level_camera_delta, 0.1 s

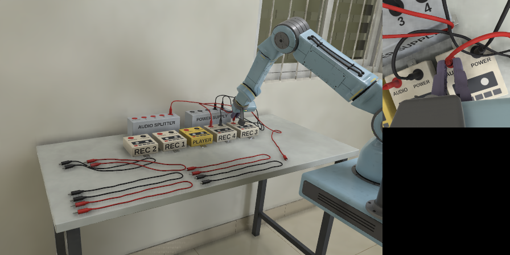R 218 438 1424, -18 77 61, 95 -2 30, 10. Base. Camera 519, 2 33 94, 100 -5 0

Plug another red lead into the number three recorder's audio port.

R500506500500500500490 B500500500
